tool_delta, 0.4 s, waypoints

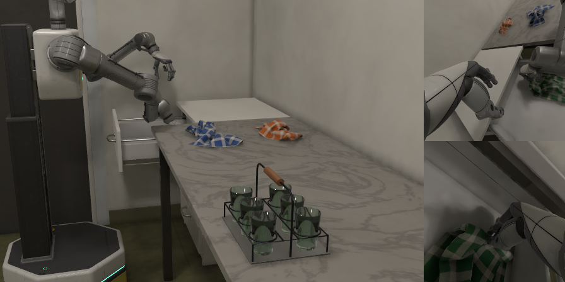R -177 677 2388, -9 100 -2, 96 10 25, 0, tips 17 38 135, 26 55 136, 6 53 135, -11 46 60. L -267 345 2582, 0 100 0, -91 0 41, 60, tips 12 -13 134, 26 -89 135, 7 -89 135, -11 -44 71. Base. Camera 1319, 0 26 96, 100 0 0

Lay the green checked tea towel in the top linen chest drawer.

R500505514500500500500t502514496i498493497m500494497r500500500 L500500500500500500499t500500500i500500500m500500500r500499499 B500500500
